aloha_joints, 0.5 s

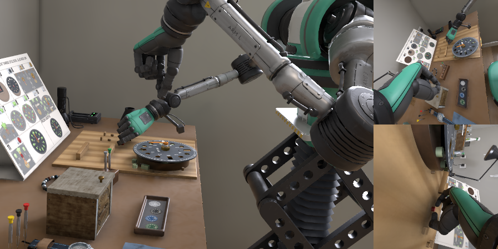R joints 23 57 -47 98 57 -15 -64, 534 -236 796, 72 -15 -68, 22 98 1, 9, tips 17 29 106, 18 61 108, 7 45 63, -10 42 57, -22 41 52. L joints 26 58 -1 124 87 -89 -15, 402 234 1062, 0 0 -100, -57 82 0, 0, tips 14 -41 123, 18 -52 126, 6 -44 68, -10 -42 60, -21 -40 54. Torso joints 290. Base. Camera 386 1011 1206, -5 -97 -26, -99 3 10
[0.456, 1.010, -0.025, 2.169, 1.511, -1.557, -0.269, 0.00, 0.014, -0.041, 0.123, 0.018, -0.052, 0.126, 0.006, -0.044, 0.068, -0.010, -0.042, 0.060, -0.021, -0.040, 0.054, 0.408, 1.001, -0.829, 1.712, 1.001, -0.270, -1.114, 0.09, 0.017, 0.029, 0.106, 0.018, 0.061, 0.108, 0.007, 0.045, 0.063, -0.010, 0.042, 0.057, -0.022, 0.041, 0.052, 0.290, 0.000, 0.000, 0.000]

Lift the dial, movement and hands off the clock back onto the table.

[0.454, 1.011, -0.022, 2.170, 1.512, -1.557, -0.270, 0.00, 0.015, -0.043, 0.122, 0.019, -0.049, 0.125, 0.006, -0.044, 0.068, -0.010, -0.042, 0.060, -0.021, -0.040, 0.054, 0.352, 1.024, -0.696, 1.889, 0.878, -0.489, -0.875, 0.21, 0.017, 0.022, 0.106, 0.016, 0.071, 0.108, 0.006, 0.044, 0.074, -0.010, 0.041, 0.066, -0.021, 0.039, 0.057, 0.290, 0.000, 0.000, 0.000]
